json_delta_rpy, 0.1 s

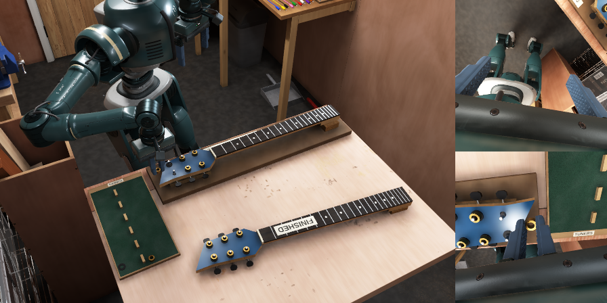R 380 -371 1061, 1 -1 -100, -38 -92 0, 15. L 284 -52 1244, 0 0 -100, 0 -100 0, 110. Base. Camera 1033 -986 2036, -38 58 -72, 83 56 0

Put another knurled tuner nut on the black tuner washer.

{"right": {"position": {"x": -3.0, "y": 11.2, "z": -0.1}, "rotation": {"roll": -0.1, "pitch": -0.1, "yaw": 1.5}, "grip": 0.08}}
